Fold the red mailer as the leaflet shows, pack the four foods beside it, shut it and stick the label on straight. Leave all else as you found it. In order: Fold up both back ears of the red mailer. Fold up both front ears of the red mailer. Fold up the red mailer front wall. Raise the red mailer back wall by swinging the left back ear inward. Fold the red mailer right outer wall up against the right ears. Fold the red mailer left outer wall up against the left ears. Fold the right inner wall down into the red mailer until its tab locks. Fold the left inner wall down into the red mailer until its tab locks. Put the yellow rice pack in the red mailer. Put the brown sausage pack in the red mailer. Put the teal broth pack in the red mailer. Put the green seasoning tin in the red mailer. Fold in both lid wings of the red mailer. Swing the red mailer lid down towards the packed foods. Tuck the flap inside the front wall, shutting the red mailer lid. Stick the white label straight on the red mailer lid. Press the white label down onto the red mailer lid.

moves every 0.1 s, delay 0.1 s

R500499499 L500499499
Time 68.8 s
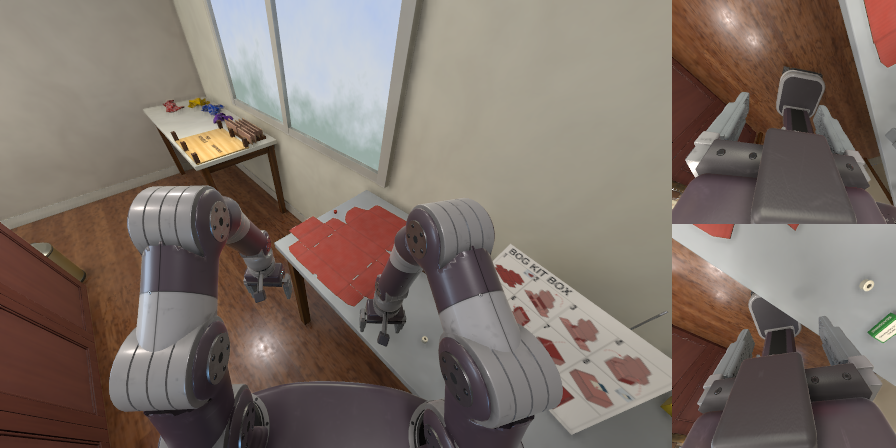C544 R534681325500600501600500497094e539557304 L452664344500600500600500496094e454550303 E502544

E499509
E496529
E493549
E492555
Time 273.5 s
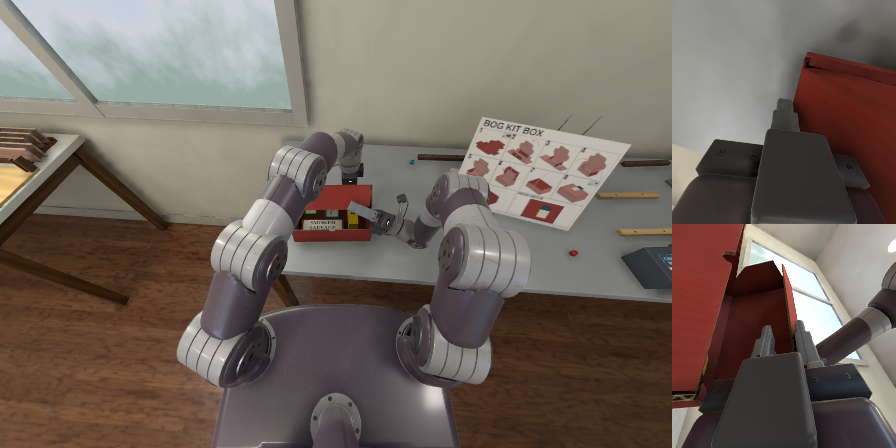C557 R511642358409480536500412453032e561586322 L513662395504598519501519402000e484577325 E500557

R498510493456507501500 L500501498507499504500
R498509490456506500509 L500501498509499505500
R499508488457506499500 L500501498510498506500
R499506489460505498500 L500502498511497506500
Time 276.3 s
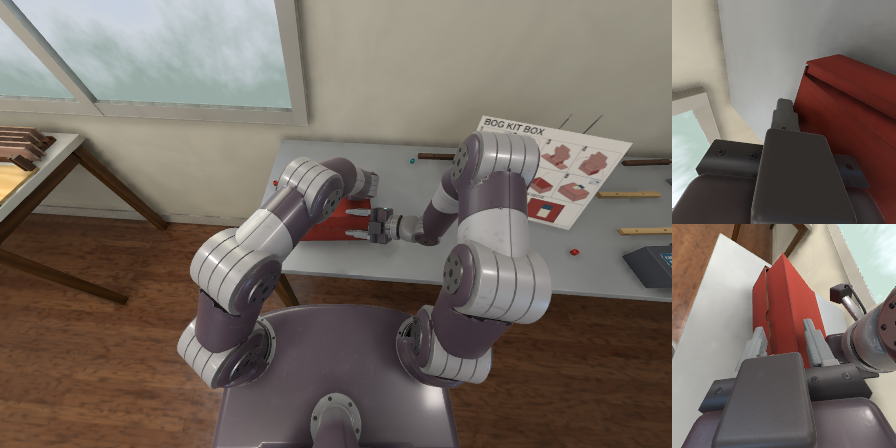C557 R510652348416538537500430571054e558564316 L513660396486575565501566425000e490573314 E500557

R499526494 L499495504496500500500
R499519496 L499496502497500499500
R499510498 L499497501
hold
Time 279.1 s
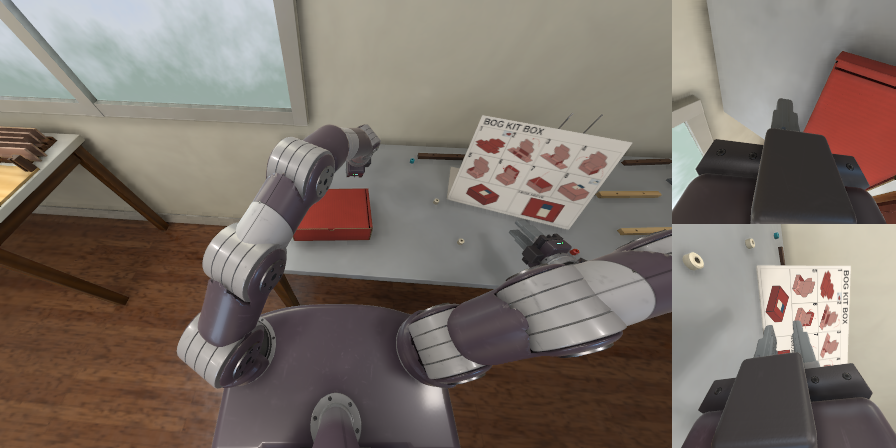C557 R638646343490526596498404526026e609572277 L513646400490588546501547412000e487567318 E500557

hold
R499499500500500500500
hold
R499499499
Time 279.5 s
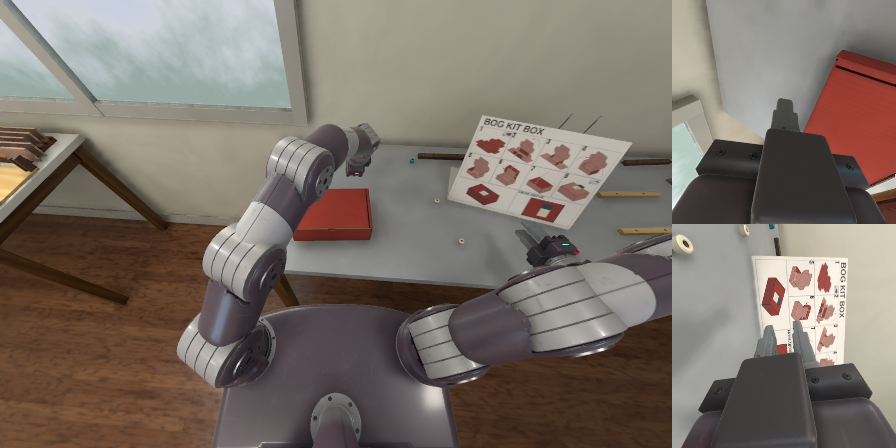C557 R639646343492526596498403526026e609572277 L513646400490588546501546411000e487567318 E500557

B499496500
L499499499 B496489499
B493480499
B490472498
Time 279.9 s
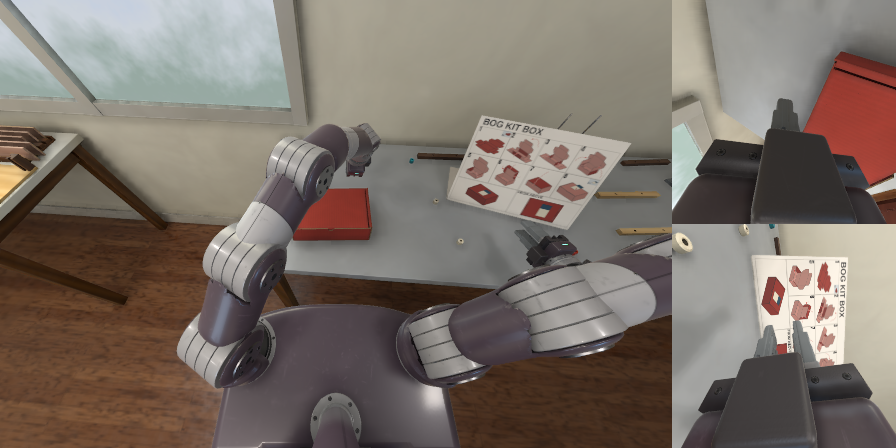C557 R639646342492526596498403526026e611572276 L514646400490588546501546411000e488567318 E500557

B487464497
B485458497
B483452497
B481446496
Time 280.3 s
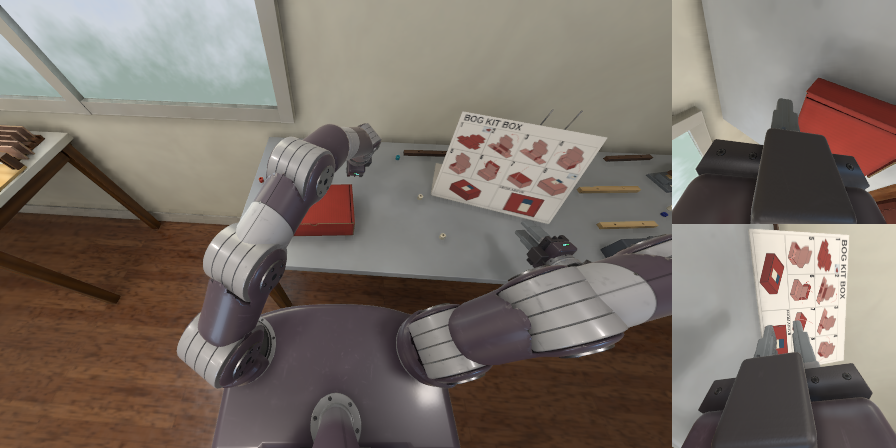C557 R639646343492526596498403526026e613572276 L513646400490588546500546411000e490568317 E500557

B479441495
B477438495
B477436495
B476433495
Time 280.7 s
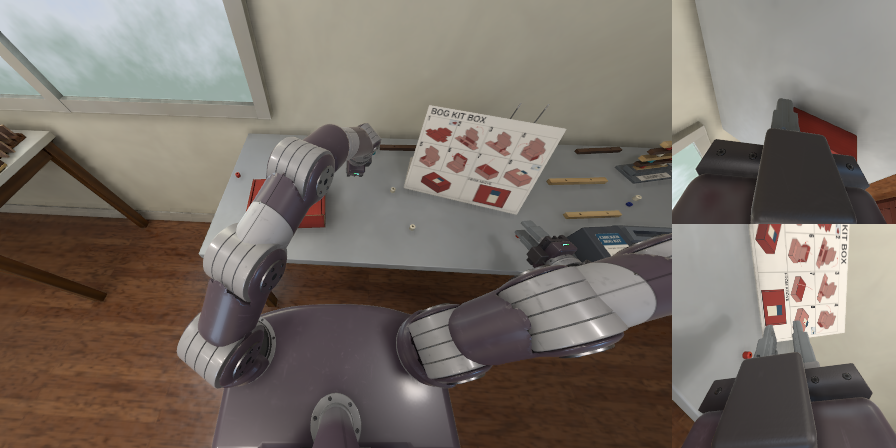C557 R639646343492526596498403526026e613572275 L513646400490588546500546411000e491567317 E500557

B476432495
B476433495
B477435495
B478438495
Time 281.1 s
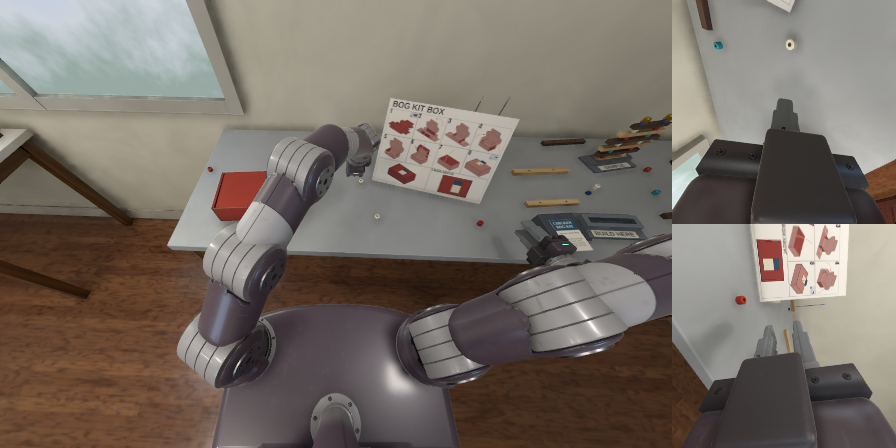C557 R639646343492526596498403526026e612572276 L513646400489588546500546411000e490568317 E500557

B479441496
B480446496
B482452496
B485458497
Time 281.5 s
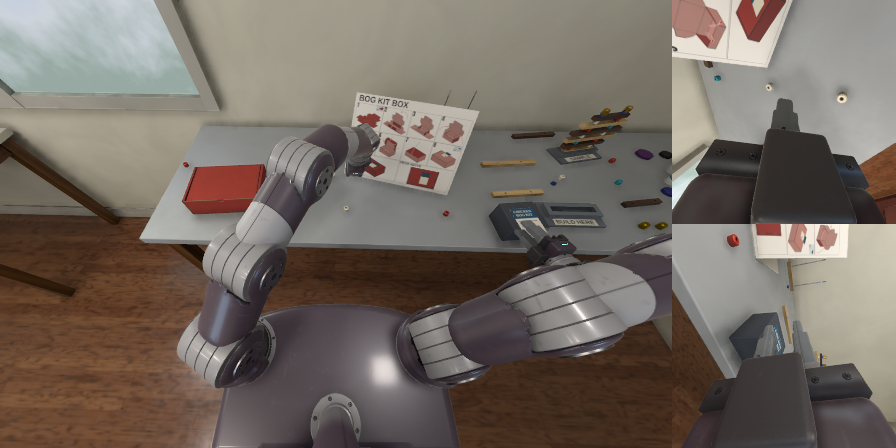C557 R638646343492526596498403526026e611572276 L512646400489588546500546411000e488567318 E500557

B488464498
B490472498
B493479498
B496488499
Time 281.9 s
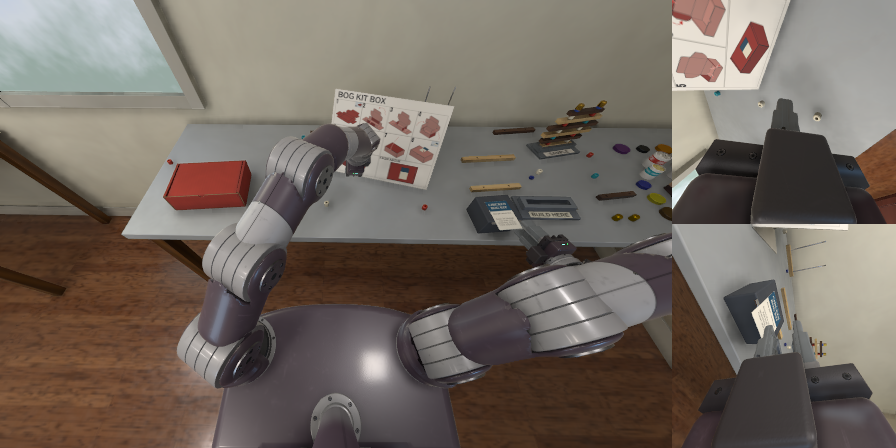C557 R638646343492526596498403526026e609572277 L512646400489588546500546411000e487567318 E500557

hold
hold
hold
hold
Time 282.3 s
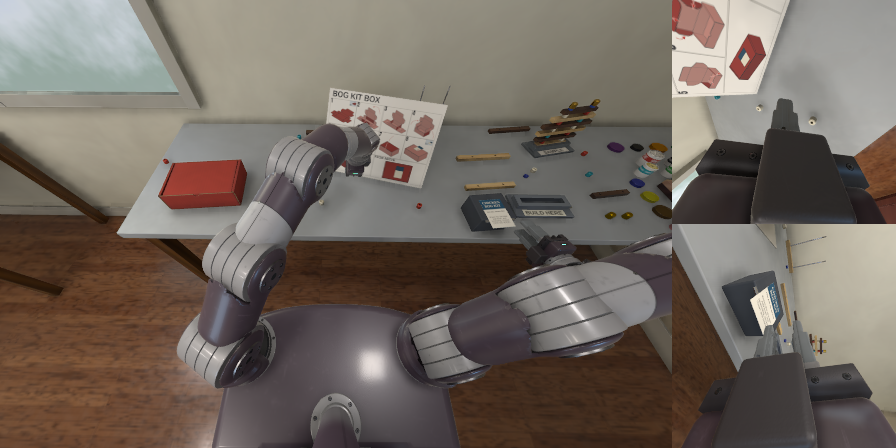C557 R638646343492526596498403526026e609572277 L513646400490588546501546411000e487567318 E500557

hold
hold
hold
hold
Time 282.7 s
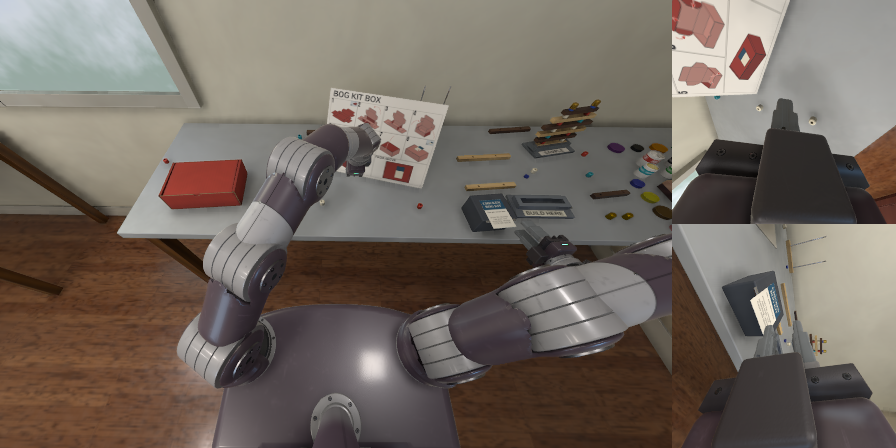C557 R639646343492526596498403526026e609572277 L513646400490588546500546411000e487567318 E500557

R499520501
R499539504
R499537513
R498522521
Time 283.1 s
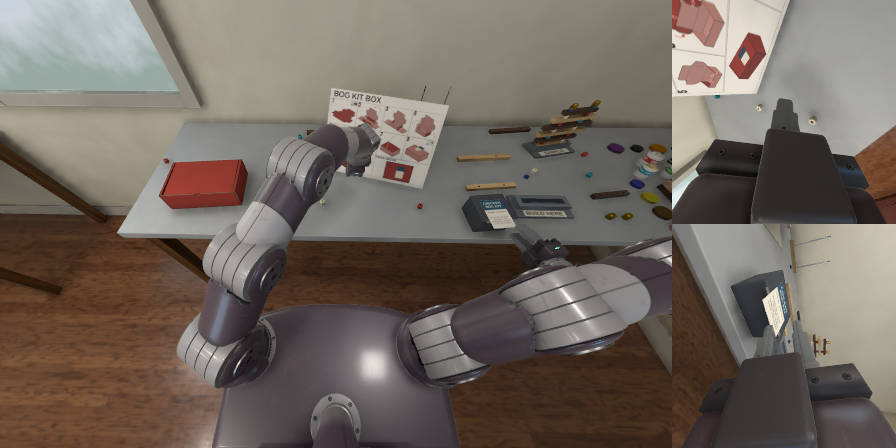C557 R639654344491526596498403526026e613579279 L513646400490588546501546411000e487568319 E500557

R496509524500500499500
R496501520
R498497511
R499497503500500500497
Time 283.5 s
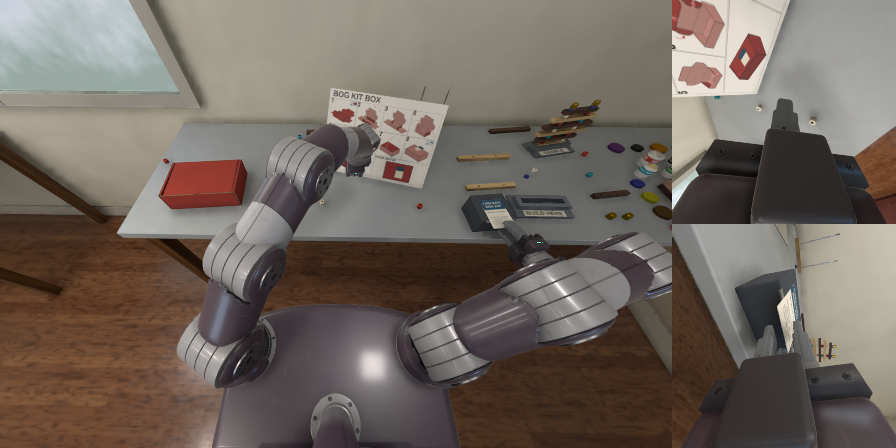C557 R638660354491526596497403526026e613584285 L513646400490588546501546411000e487567318 E500557

R500497499
R500497499500500500497
R499497499
R499497499500500500497 L499499499
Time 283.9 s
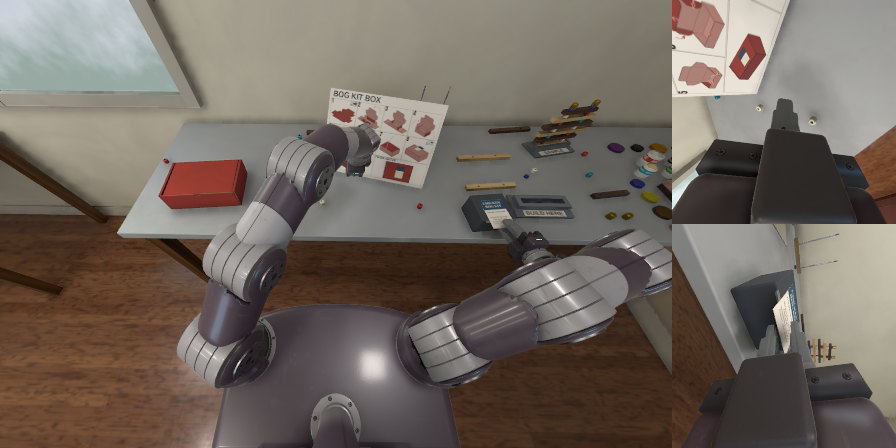C557 R638659354491526596497403526020e612584286 L513646400490588546500546411000e487567318 E500557

R499497499
R499498499500500500497
hold
R499499499500500500497
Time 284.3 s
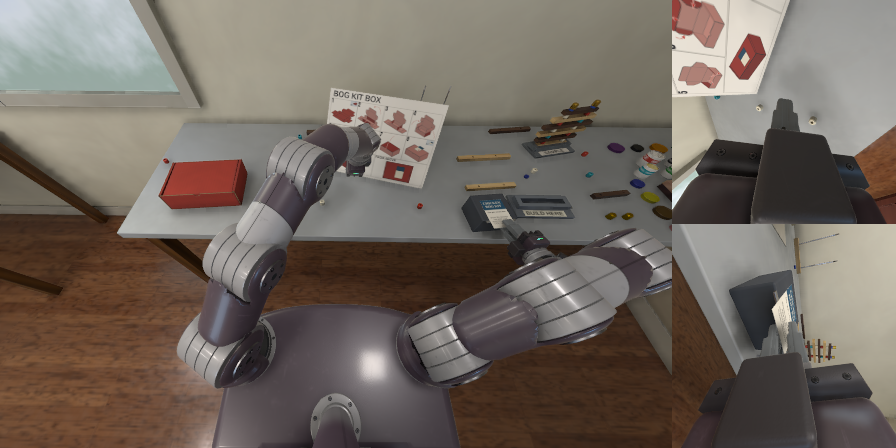C557 R638659354491526596498403526014e612584285 L513646400490588546501546411000e487567318 E500557

hold
R499498499500500500497
hold
R499499499500500499497
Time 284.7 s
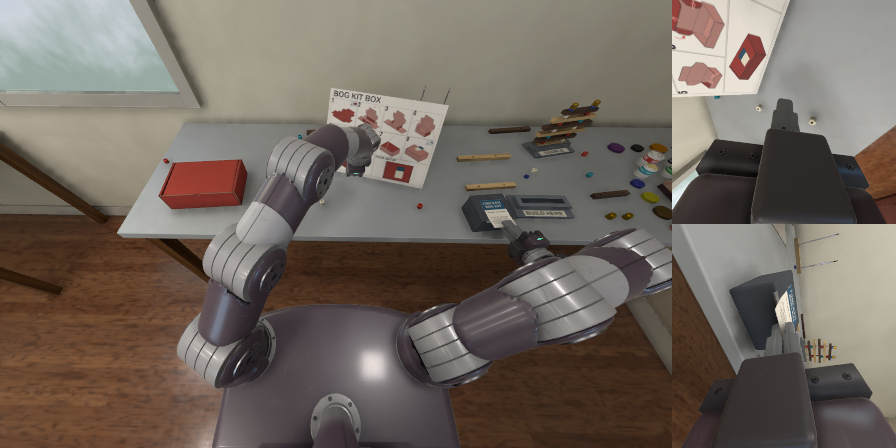C557 R638659354491526596498403526006e612583285 L513646400490588546501546411000e487567318 E500557

hold
R499500499
R499498499
R499489499
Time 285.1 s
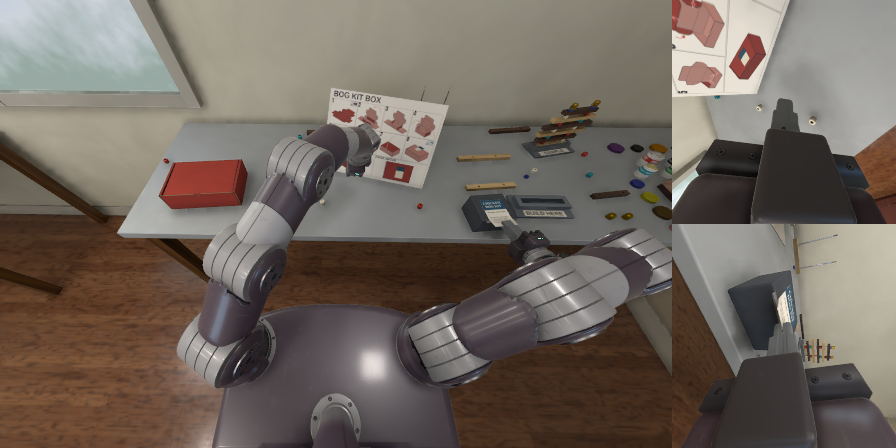C557 R638658354491525596497403525000e613583286 L513646400490588546501546411000e487568318 E500557

R499477499
R499466499
R499463497 L497496496499500499500
R499467492499500500500 L494487489495501497500
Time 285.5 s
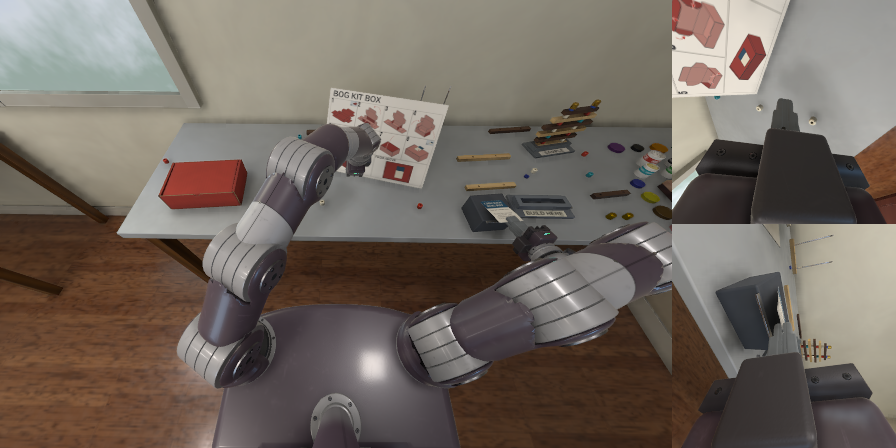C557 R638648354491526596497404526000e608573284 L513646400490588546501546411000e486567318 E500557

R500473488498500500500 L490478481491502495500
R500475485497500500500 L488473477489503494500
R500477486497500500500 L488474478490503494500
R500486491 L492483486493502496500
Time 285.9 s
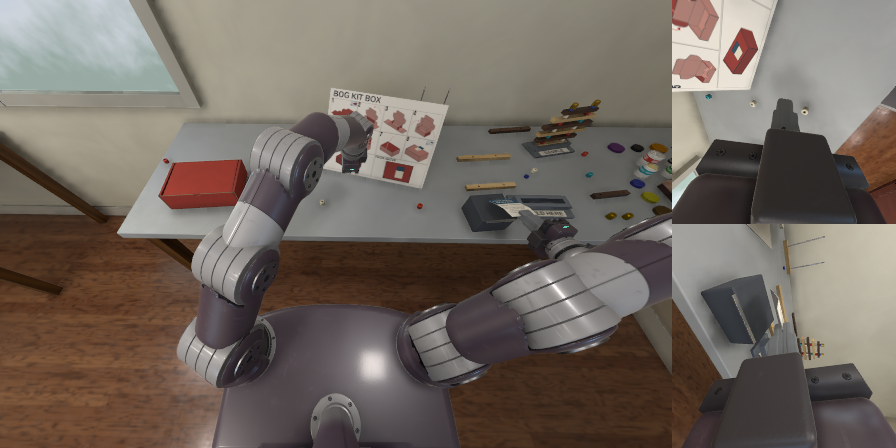C557 R638637349492530595497405530000e604564279 L509637393497594535500535406000e480558314 E500557

R499495497499499500500 L497494495
hold
hold
hold
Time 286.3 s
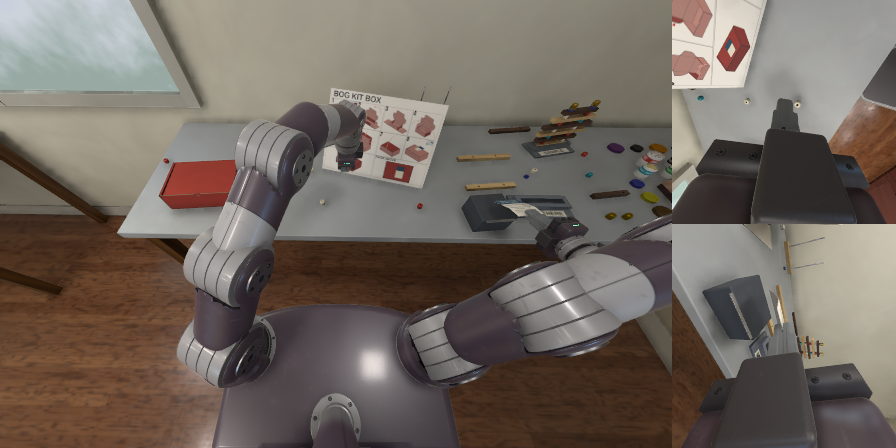C557 R638635348491531595497405531000e603563279 L508635391500595531500531405000e479557314 E500557

hold
L497498498
R499498499
R499498499 L498499499
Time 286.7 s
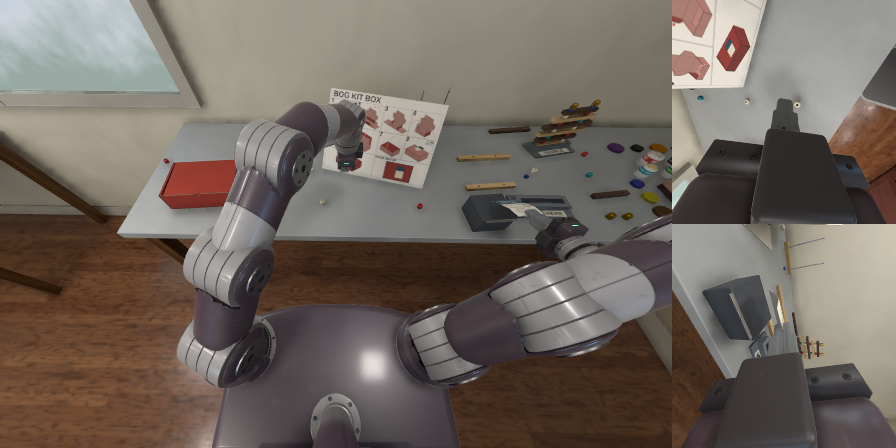C557 R638635348491531595497405531000e603563279 L508634390500595531500531405000e479557314 E500557

hold
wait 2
B501502500
B502508500
B504516501
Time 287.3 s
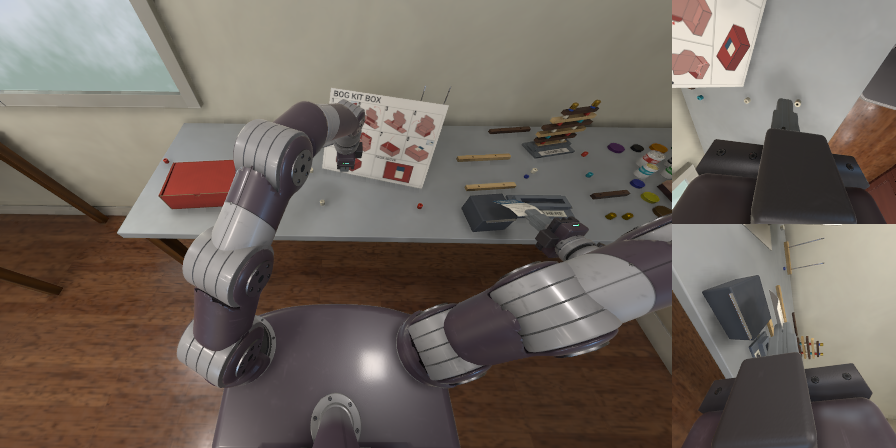C557 R638635348491531595497405531000e603563279 L508634390500595531500531405000e479557314 E500557

B507524502
B509532503
R497498500 B511540503
B513546503
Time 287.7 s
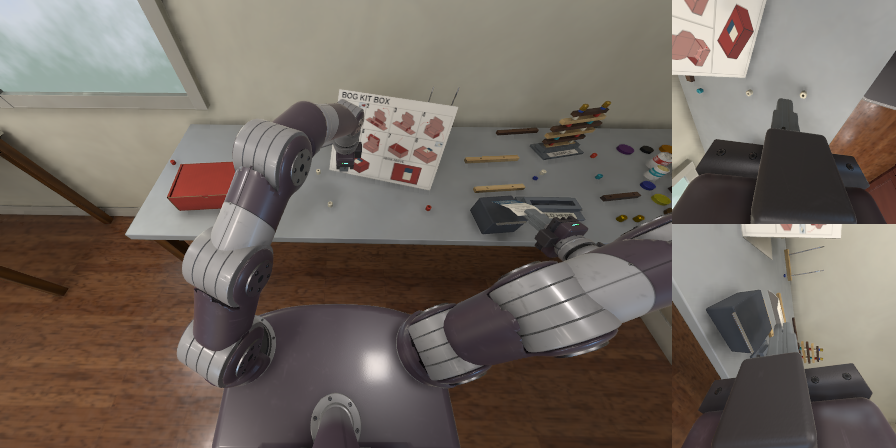C557 R638635348491531595497405531000e600562280 L507634391500595531500531405000e476557315 E500557

B515551503
B516557504
B517561504
B518565504
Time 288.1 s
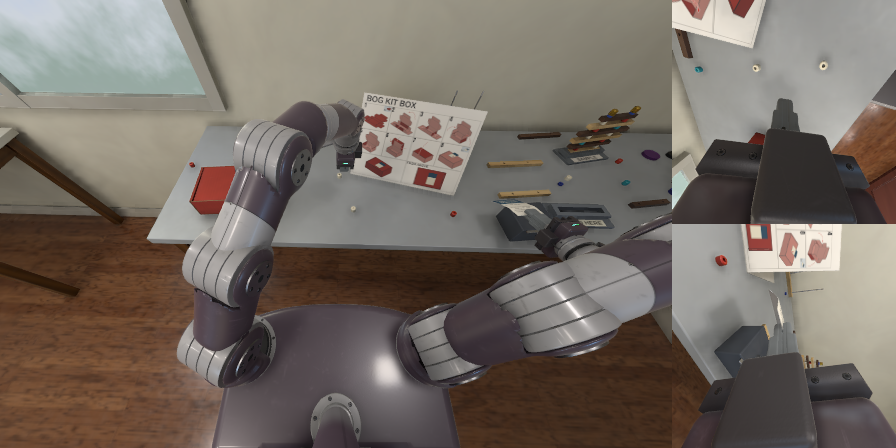C557 R638635348491531595497405531000e602562279 L507634391500595531500531405000e478557314 E500557

B519568505
B519569505
B519570505
B520571505
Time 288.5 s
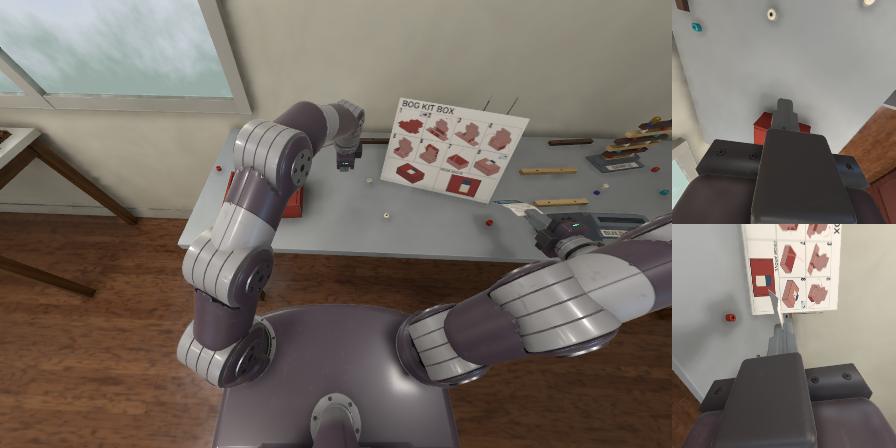C557 R638635348491531595497405531000e599563280 L508634390500595531500531405000e475557315 E500557

B519569505
B519566504
B517563504
B517560504
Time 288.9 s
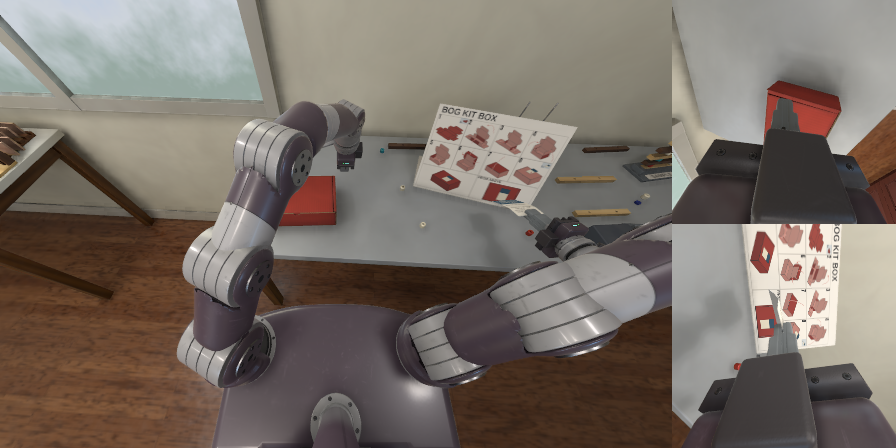C557 R639635348491531595497405531000e601563280 L508634390500595531500531405000e477557314 E500557

B515555504
B514549503
B512543503
B510535503
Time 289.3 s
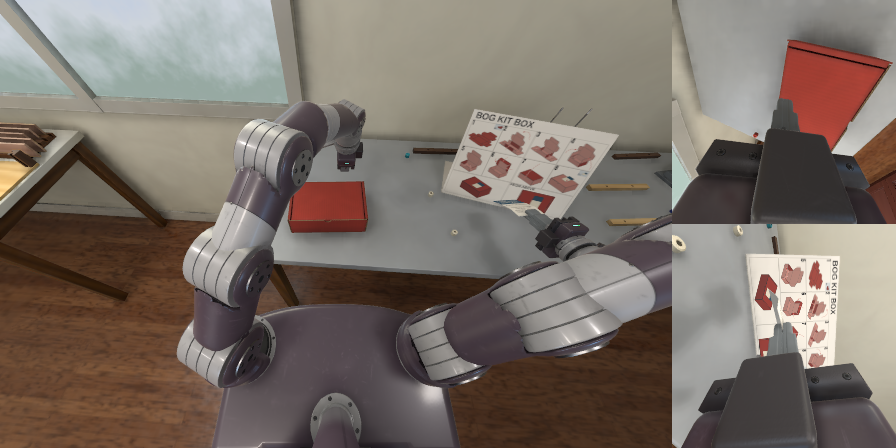C557 R639635348491531595497405531000e602563279 L508634390500595531500531405000e478557314 E500557

B508528502
B506521501
B503513501
hold
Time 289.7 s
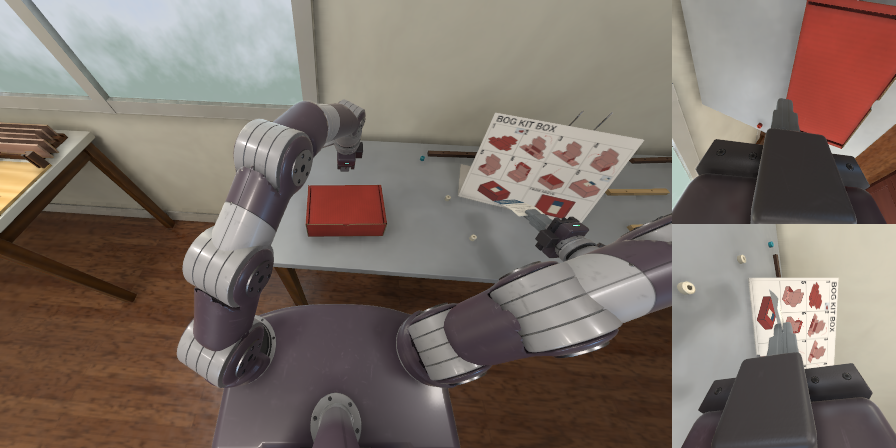C557 R639635348491531595497405531000e604563279 L508634390500595531500531405000e480557313 E500557

hold
hold
hold
hold
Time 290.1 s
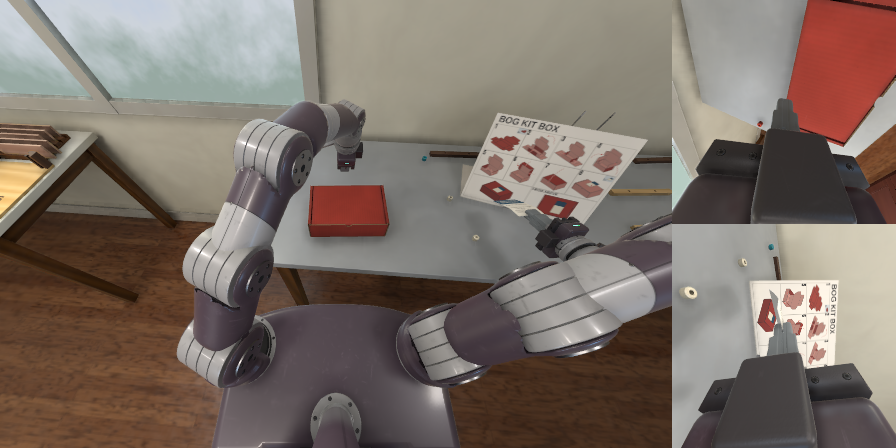C557 R638635348491531595497405531000e603563279 L508634390500595531500531405000e479557314 E500557

hold
hold
hold
R495499500
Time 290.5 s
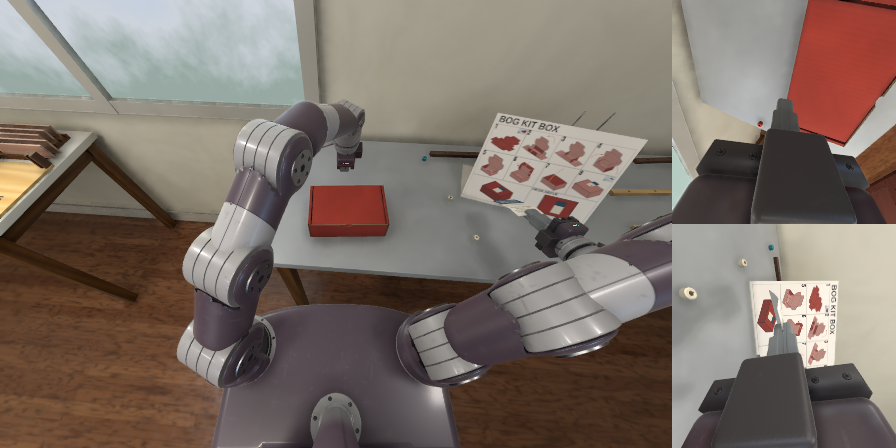C557 R638635348491531595497405531000e603563279 L508634390500595531500531405000e479557314 E500557

R474497508
R450495515500501500500
R437494519499501500500
R436495519499501500500
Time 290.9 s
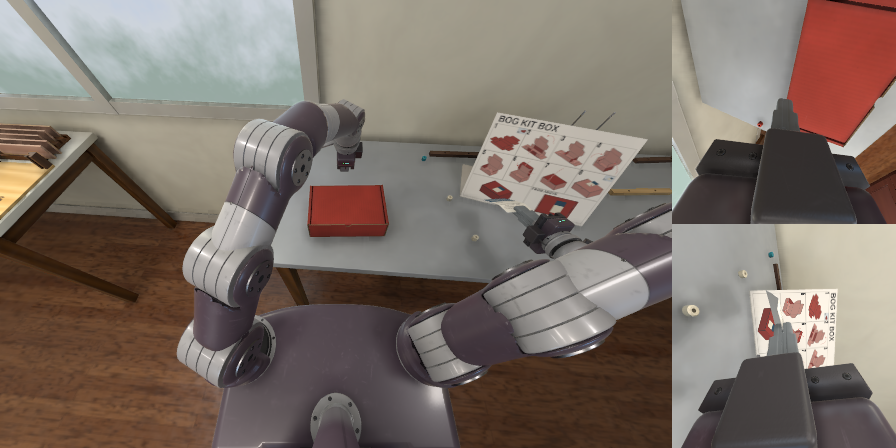C557 R625634352492531595497405531000e593557282 L508634390500595531500531405000e479557314 E500557

R437495519499501500500
R438495519500501500500
R437495519500501500500
R437496518
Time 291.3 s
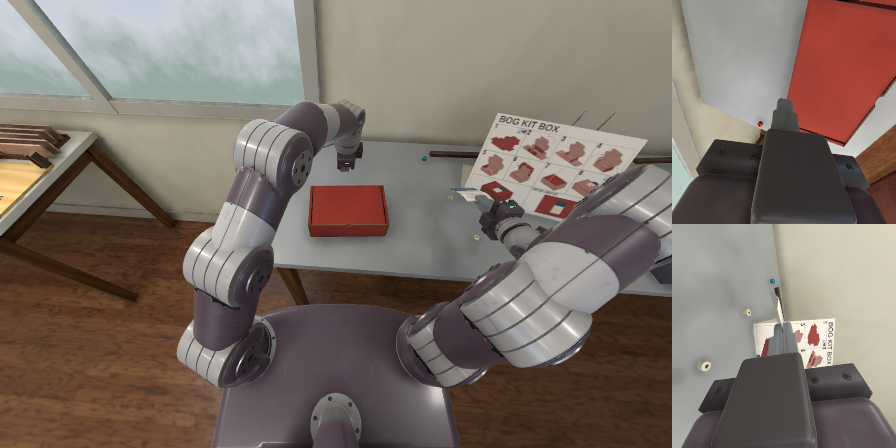C557 R599632361495532595498405532000e577551287 L508634390500595531500531405000e479557314 E500557

R436497517499500500500
R436498514
R435500509500501500500
R435503503500501500500
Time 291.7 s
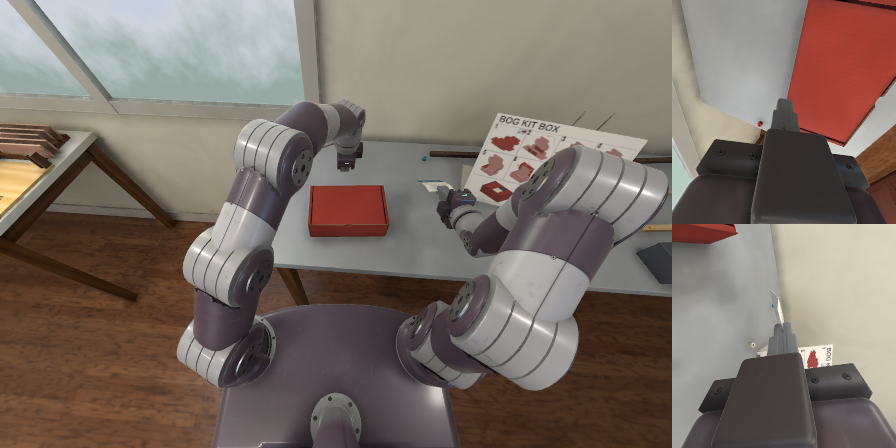C557 R573632368496533594498406533000e562548290 L508634390500595531500531405000e480557314 E500557

R434506499
R435508498500500500500
R435508497499501500500
R435508497
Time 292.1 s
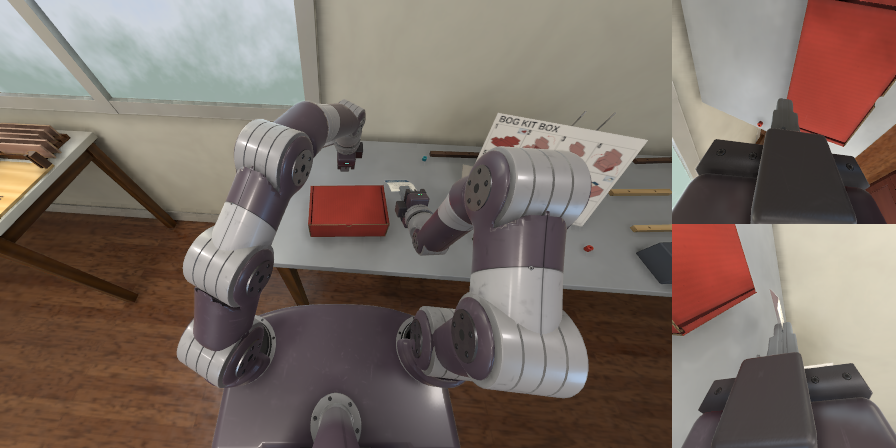C557 R545635368498533594499406533000e545550293 L508634390500595531500531405000e480557314 E500557

R435507497500501500500
R437507497
R448506497500500500500
R462504497
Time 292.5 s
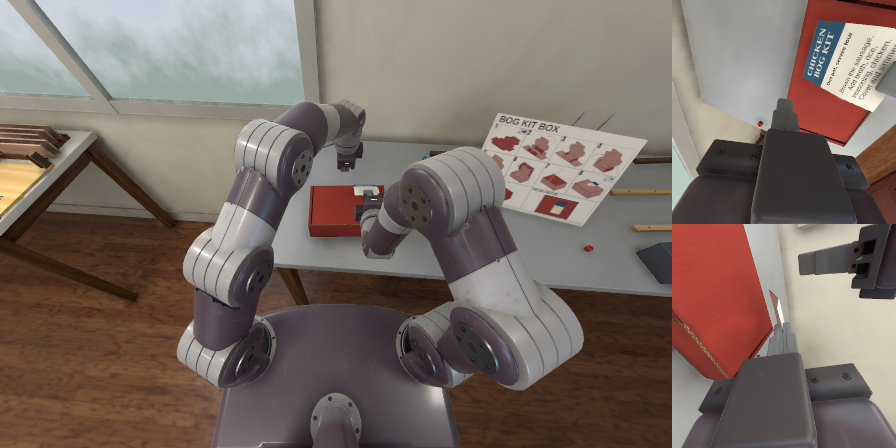C557 R519638367500534594500406534000e528553294 L508634390500595531500531405000e480557314 E500557

R480502498
hold
hold
hold
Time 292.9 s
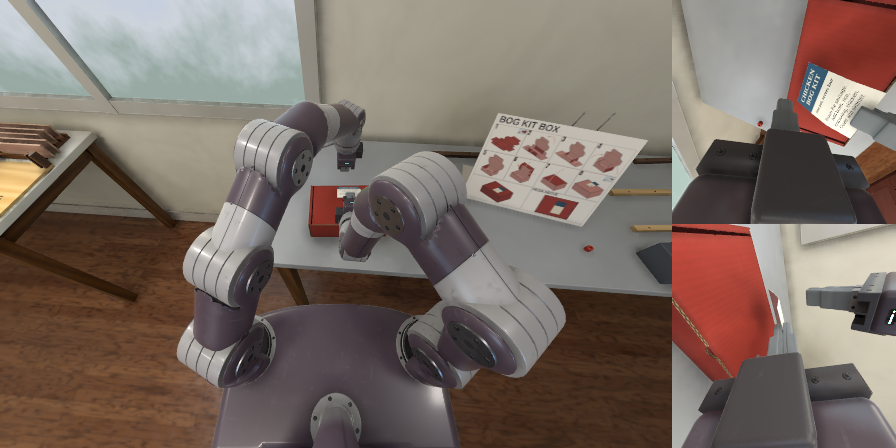C557 R512639367499534594500406534000e525554294 L508634390500595531500531405000e480557314 E500557

hold
R499499499
R502502499 L501503497499500500500
R506509499 L505510494498500500500
R509514498 L509516493497500500500
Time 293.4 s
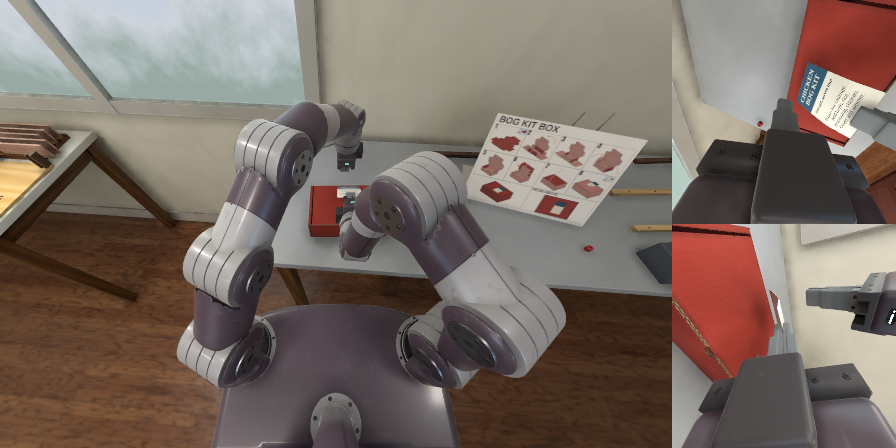C557 R513640367499534594500406534000e525556295 L509635390500595530500530405000e481558314 E500557

R509516497 L510518492497500500500
R507516496 L508518492497500500500
R504517494 L506518492496500500500
R502517493 L505519493496500500500
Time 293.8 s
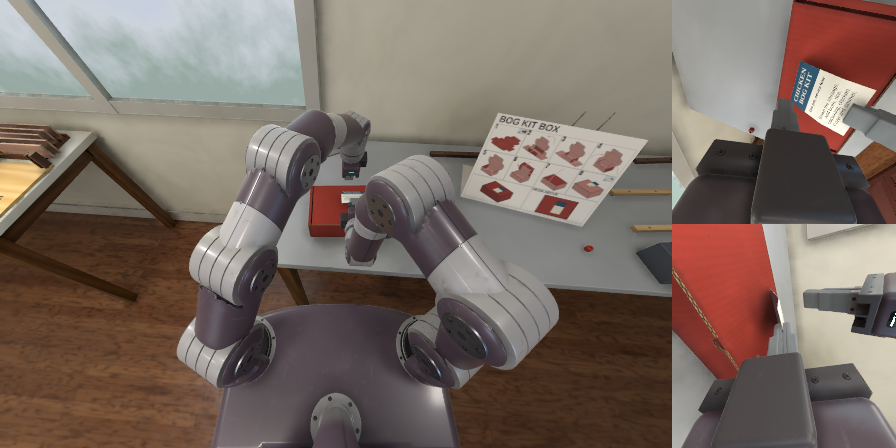C557 R515646366499534594500406534000e524560298 L512642387500597526500526403000e483560315 E500557

R500518492 L504519494496500500500
R500515493 L502518495496500500500
R500512495 L500513496496500499500
R500507497 L500508497
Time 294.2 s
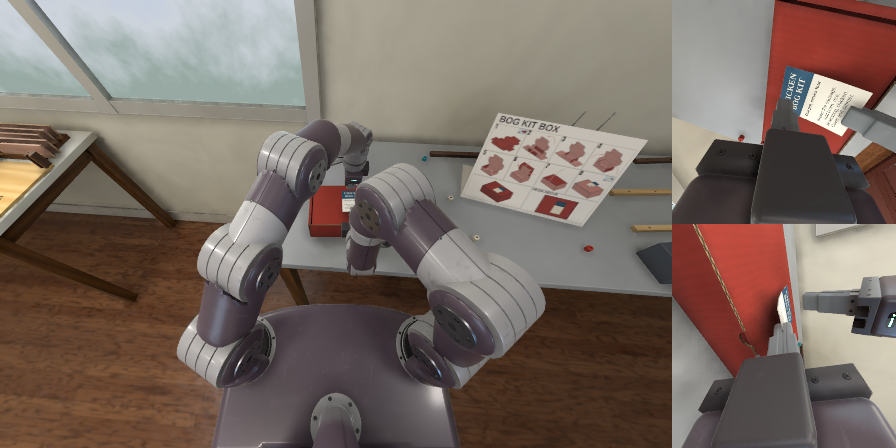C557 R516654364499534594500406534000e521566301 L514651385500598520500520402000e485565318 E500557

hold
hold
R500499499
hold
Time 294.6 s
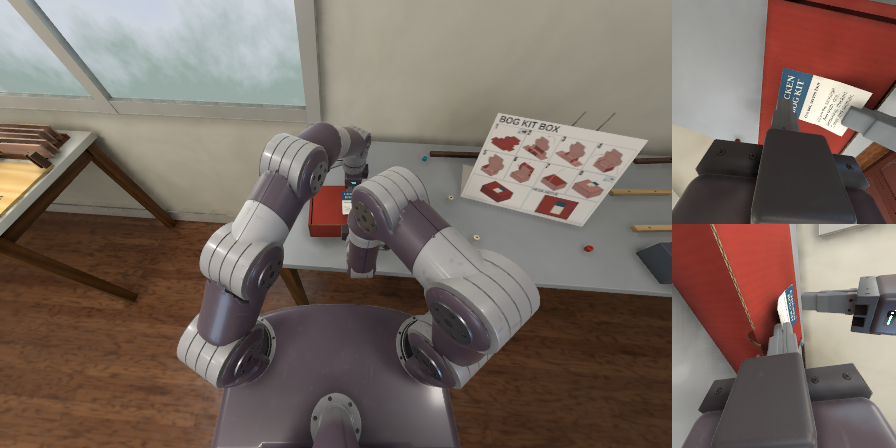C557 R516656363499534594500406534000e521568302 L514653385500598518500518402000e485566319 E500557

hold
hold
R500500500 L501500500
R501500500
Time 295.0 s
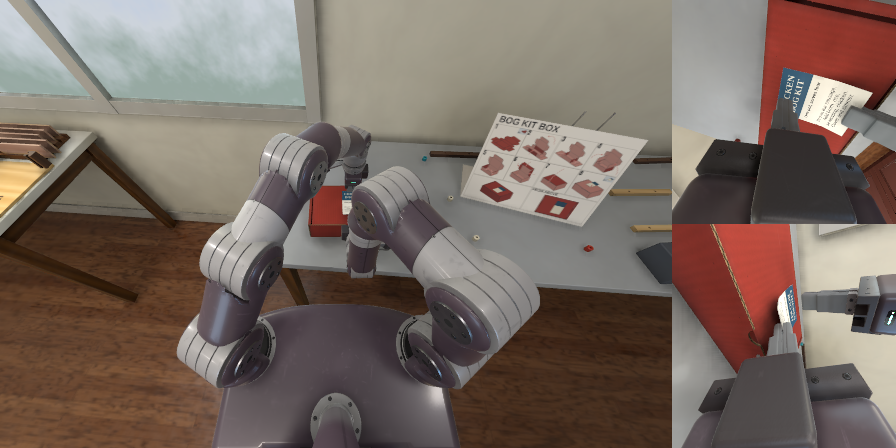C557 R516656363499534594500406534000e521568302 L514653385500598518500518402000e485567319 E500557

hold
hold
R499499499
R499499499500500500512 L500499499
L503505501
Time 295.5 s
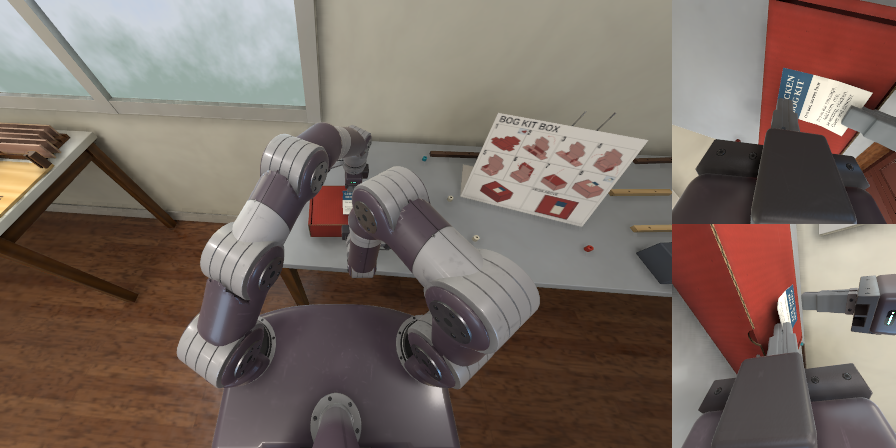C557 R516656363499534594500406534000e521568302 L514653385500598518500518402000e485567319 E500557

R500498499 L506513503
R500498499 L506515504
R500498499 L503511502
R500496498 L501505500
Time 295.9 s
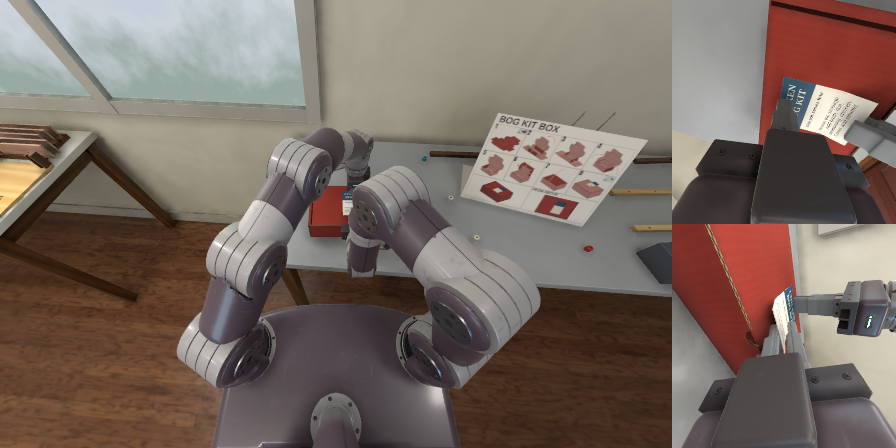C557 R516655363499534594500406534012e521568302 L516658386500598517500517402000e487571321 E500557

R500496495 L500504500500500500500
R500496484498500500500
R500496472496500500500
R500500467495500500500
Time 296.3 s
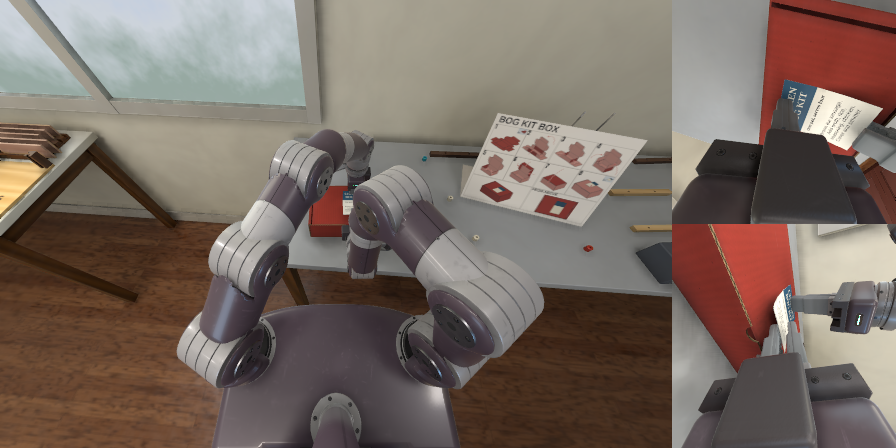C557 R517654359499536593500407536012e520564298 L517658387500598517500517402000e487572322 E500557

R500507471496501500500
R501519487
R501528503499500500500 L500503499
R500523508 L500504491498500500500
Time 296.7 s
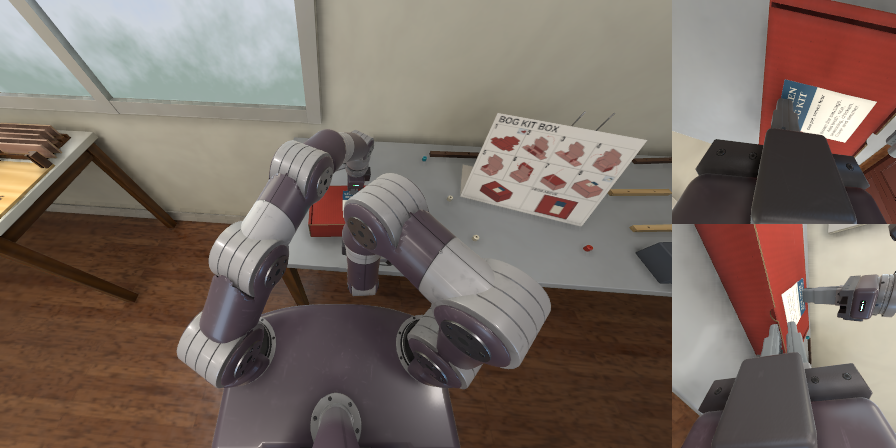C557 R517659351500540592500408540012e516569298 L517658387500598518500518402000e487572322 E500557

L500504481496500500500
L500505473494500500500
L500505472493500500500
L499505472492500500500
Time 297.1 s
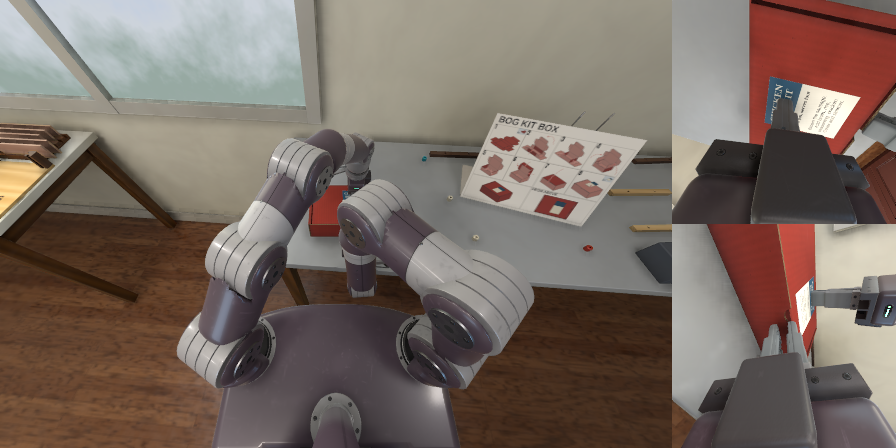C557 R516662352499539592500408539013e515572300 L517658381500599513500513401000e487568320 E500557

L499505472493499500500
L499505472494499500500
L500505471494500500500
L500504471494500500500
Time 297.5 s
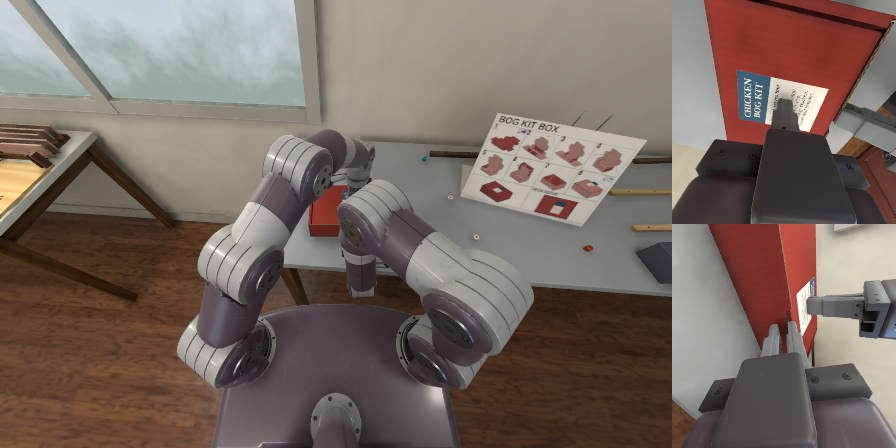C557 R516663352499539592500408539013e516572299 L517659372500600507501507400000e487565317 E500557

L499504472494500500500
L499504480
hold
hold
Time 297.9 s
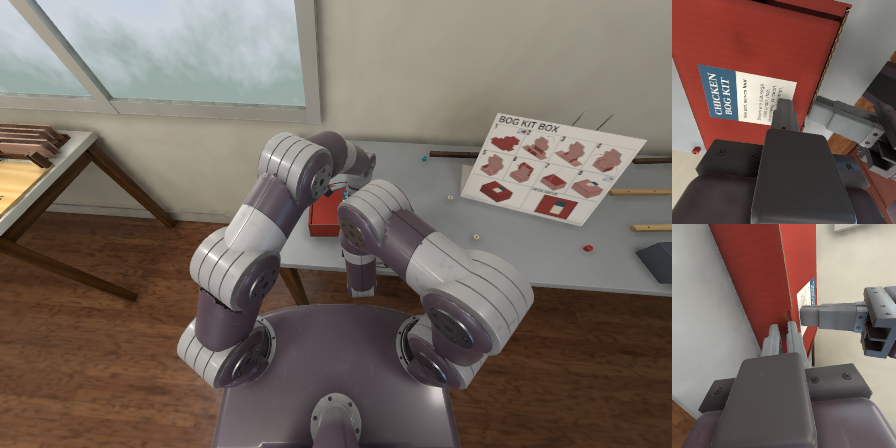C557 R516663352499539592500408539013e516571299 L517659362500600502500502400000e487562313 E500557

hold
R504494499 L499498498
R508485496 L499491500499500500500
R513472498 L498482504502500500500
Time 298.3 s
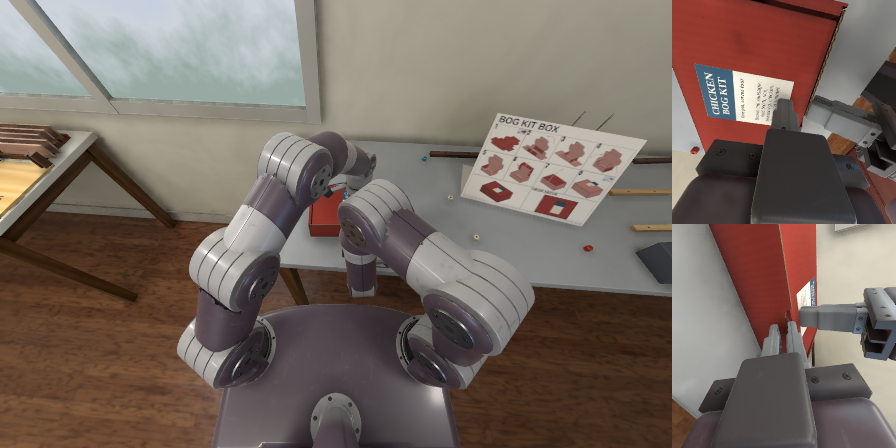C557 R518661351499540592500408540012e518568298 L517659361500600501500501400000e487561313 E500557

R518463502 L496475506504500500500
R523462507 L492474508505500500500
R527466512 L489476510505499500540
R532474516 L487477511505500500540
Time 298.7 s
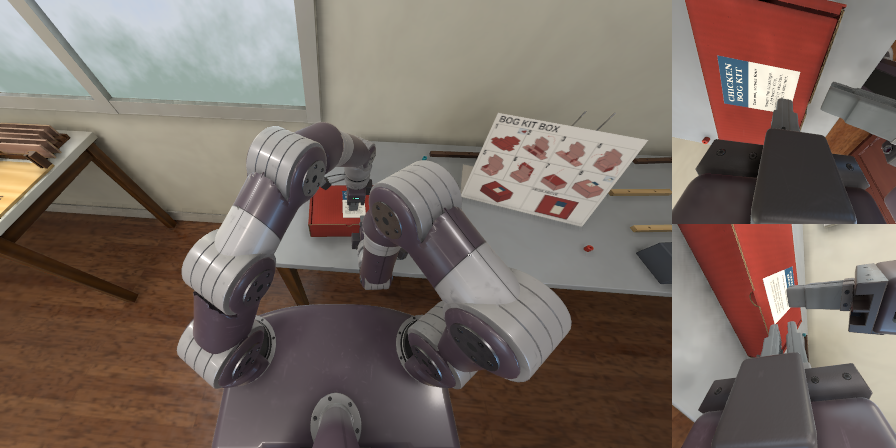C557 R526647353499540591500409540012e532554293 L514649365500600507500507400000e483556310 E500557

R537482517500501500540 L486477511505500500540
R540487517500501500540e532489506 L486477510505500500540e494493496
R541488516500500500533e530491507 L486477510505500501500e490491493
R541488516 L486477510505500500500e491490493
